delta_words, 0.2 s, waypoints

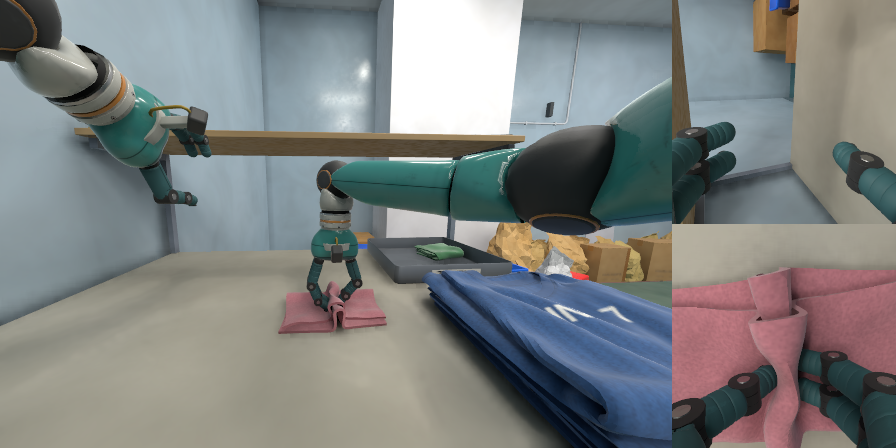R -5 217 417, -2 100 -1, -99 -2 -10, 8, tips 0 -12 143, 12 14 145, -12 13 145. L -231 -27 370, -3 40 92, 1 92 -40, 70, tips 0 44 145, 12 -43 147, -12 -43 146. Base. Head -6 9. Camera 237, 0 15 99, 100 0 0

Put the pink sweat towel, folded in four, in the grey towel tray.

R right 1 down 4 tipaway 0 close 8t500510496i500491497m500492497 L away 1 open 1t500500500i500500500m500500500 B500500500
